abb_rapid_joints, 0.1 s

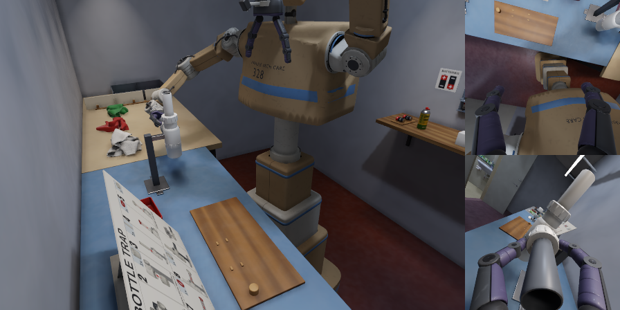R joints 31 64 -61 83 -10 62 102, 396 -258 191, 25 97 0, 79 -20 58, 49, tips 0 -33 146, 0 32 146. L joints 156 13 -99 101 -85 64 -94, 254 125 472, 0 0 -100, 0 -100 0, 126, tips 0 75 146, 0 -74 147. Torso joints 602. Base. Camera 844 704 592, -55 -70 -46, -77 63 -3
T_ROB_R: MoveAbsJ [31.4,64.1,-60.8,83.0,-9.6,61.5,101.7], vmax, fine, tool0;
T_ROB_R: g_MoveTo 49.1;
T_ROB_R: Set_thumb [0.0,-33.2,145.6];
T_ROB_R: Set_index [0.0,32.4,146.4];
T_ROB_L: MoveAbsJ [156.5,12.8,-99.4,101.1,-84.6,64.3,-94.2], vmax, fine, tool0;
T_ROB_L: g_MoveTo 126.1;
T_ROB_L: Set_thumb [0.0,74.5,146.0];
T_ROB_L: Set_index [0.0,-74.0,146.6];
Set_torso [601.5];
Set_base [0.0,0.0,0.0];

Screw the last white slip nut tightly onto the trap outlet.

T_ROB_R: MoveAbsJ [30.3,63.7,-58.6,82.8,-11.9,61.7,108.5], vmax, fine, tool0;
T_ROB_R: g_MoveTo 45.6;
T_ROB_R: Set_thumb [0.0,-34.2,145.6];
T_ROB_R: Set_index [0.0,33.4,146.4];
Set_base [-0.1,-0.2,0.0];
